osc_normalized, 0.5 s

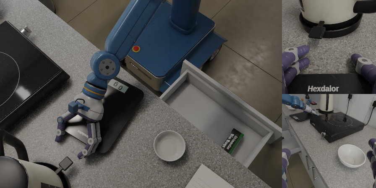R 603 -318 1126, 56 76 -33, 82 -55 14, 126, tips 0 -75 146, 12 74 147, -12 74 147. L 903 335 932, 83 22 -51, 19 -98 -12, 70, tips 0 46 146, 12 -41 147, -12 -41 147. Camera 920 618 1656, -32 -31 -90, -68 74 -2

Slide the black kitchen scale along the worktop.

[0.000, 0.000, 0.000, 0.000, 0.000, 0.000, -1.00, 0.000, 0.000, 0.000, 0.000, 0.000, 0.000, 0.000, 0.000, 0.000, -0.246, -0.045, -0.017, -0.034, 0.129, 0.046, 0.17, 0.000, -0.010, -0.001, 0.000, -0.026, -0.001, 0.000, -0.030, 0.000]
